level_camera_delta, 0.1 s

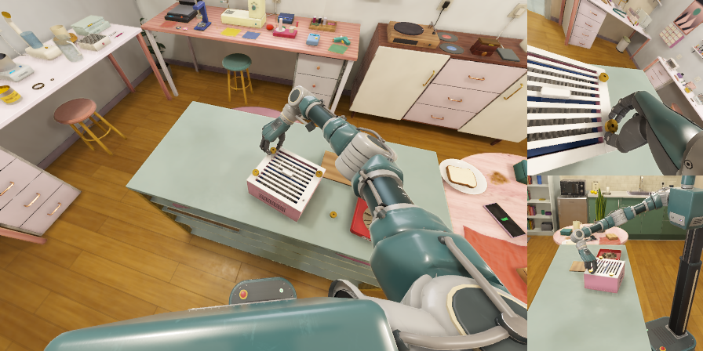R 37 604 500, -1 100 0, -91 -1 -41, 24, tips 16 26 125, 24 65 125, 7 65 125, -10 40 66, -21 39 60. Base. Head -5 58. Camera 737, 0 85 53, 100 0 0

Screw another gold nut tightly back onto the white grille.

R499499500500493499497t500499500i500495500m500495500r500500499l500500500 B500500500 E501499
